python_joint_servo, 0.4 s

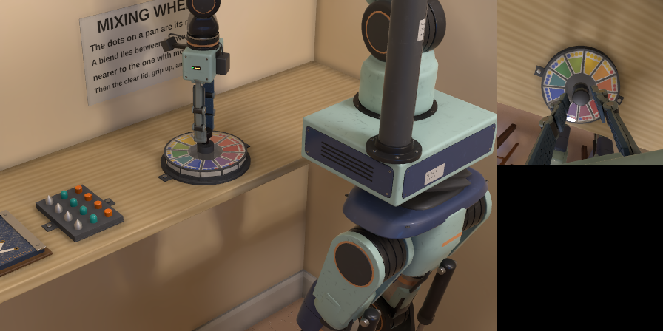R joints 6 35 32 124 -38 30 20, 401 146 86, 2 0 -100, 58 -81 1, 45. Torso joints 421. Base. Camera -773 1053 861, 65 -57 -51, -66 -75 1
arm.servo_j([0.104, 0.614, 0.559, 2.162, -0.668, 0.522, 0.344])
arm.gripper.move(0.045)
torso.move(0.421)
base.move(0.000, 0.000, 0.000)

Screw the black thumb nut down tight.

arm.servo_j([0.288, 0.698, 0.782, 2.165, -0.894, 0.619, -0.439])
